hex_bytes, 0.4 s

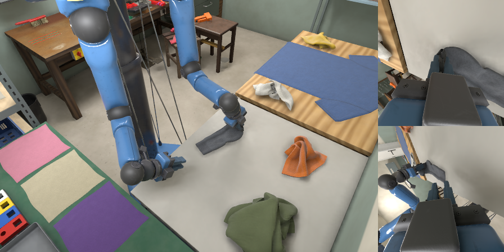R -58 782 555, 65 53 55, -41 85 -34, 17. L 212 839 806, 34 89 30, -66 45 -60, 13. Base. Camera 1047, -2 72 69, 100 3 0

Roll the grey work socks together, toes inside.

7EF8417CB7D785683AD247DF80F883ACF81F845EA4800800800
